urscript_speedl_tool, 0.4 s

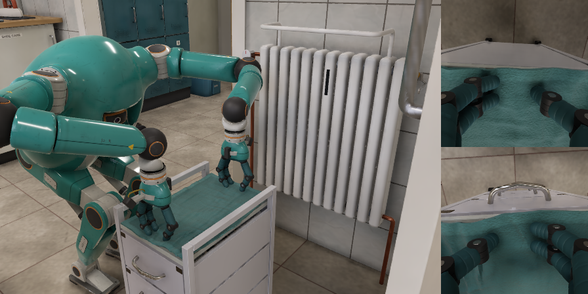R -161 559 768, -1 100 0, -76 0 65, 35, tips 0 -26 145, 12 25 146, -12 26 146. L 33 558 999, 0 100 0, 76 0 -65, 34, tips 0 27 145, 12 -25 146, -12 -25 146. Camera 1076, -1 40 92, 100 2 0

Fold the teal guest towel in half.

speedl(in_tool([0.000, -0.001, -0.005, 0.00, 0.00, 0.00]), a=5) # right
rq_move(255) # right
set_thumb([0.000, 0.064, -0.026]) # right
set_index([0.000, -0.052, -0.016]) # right
set_middle([0.000, -0.051, -0.015]) # right
speedl(in_tool([0.001, 0.001, -0.004, 0.00, 0.00, 0.00]), a=5) # left
rq_move(202) # left
set_thumb([0.000, -0.009, -0.001]) # left
set_index([0.000, 0.012, -0.001]) # left
set_middle([0.000, 0.010, -0.001]) # left
